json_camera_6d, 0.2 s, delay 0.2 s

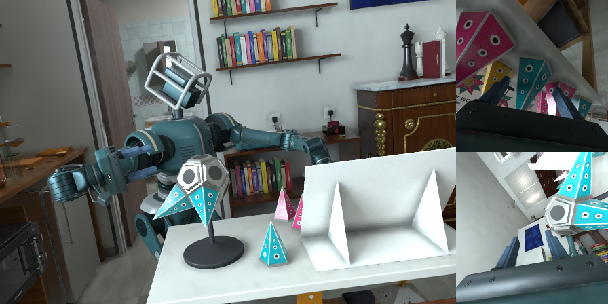R -199 19 947, 89 -30 34, 10 87 49, 52. L 389 147 1300, 33 82 -47, 86 -5 51, 88. Base. Camera 512, -12 -97 -21
{"right": {"position": [-0.199, 0.019, 0.947], "rotation": [0.438, 0.403, -0.804, 0.101, 0.866, 0.489], "gripper": 0.052}, "left": {"position": [0.389, 0.147, 1.300], "rotation": [-0.391, 0.575, 0.718, 0.859, -0.052, 0.509], "gripper": 0.088}, "base": [0.000, 0.000, 0.000]}

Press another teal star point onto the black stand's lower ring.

{"right": {"position": [-0.198, 0.019, 0.947], "rotation": [0.438, 0.404, -0.803, 0.100, 0.866, 0.490], "gripper": 0.000}, "left": {"position": [0.397, 0.177, 1.297], "rotation": [-0.391, 0.577, 0.717, 0.859, -0.052, 0.510], "gripper": 0.088}, "base": [0.000, 0.000, 0.000]}
